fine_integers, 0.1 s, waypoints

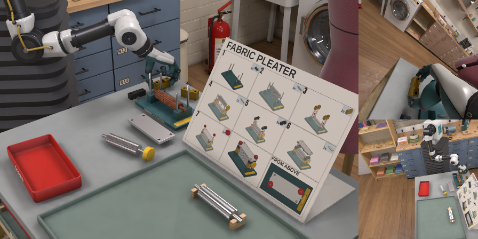R 462 -227 24, 4 -5 -100, 91 42 2, 59, tips 15 9 125, 24 88 126, 6 78 125, -10 41 59, -22 40 53. Base. Camera 429 -1702 786, 5 85 -52, 100 -6 0
46199,-22707,2402,16578,25936,-314,5882,1534,907,12462,2392,8822,12562,616,7757,12507,-969,4102,5885,-2197,4010,5311,0,0,0

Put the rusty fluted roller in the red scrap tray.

46188,-22737,2410,16577,25933,-320,6868,1543,481,12452,2292,8822,12562,611,8771,12556,-972,4037,6219,-2109,4016,5470,43,21,-1
